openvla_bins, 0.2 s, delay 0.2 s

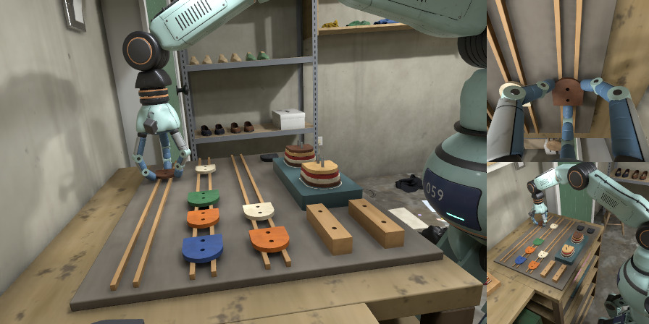R -173 20 694, 8 96 28, -92 -4 40, 46, tips 0 -31 146, 27 16 146, -26 15 146. Base. Camera 229, -7 -96 -28

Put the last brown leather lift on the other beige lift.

127 120 126 128 128 128 55 128 128 128 128 128 128 128 128 128 128 128 128
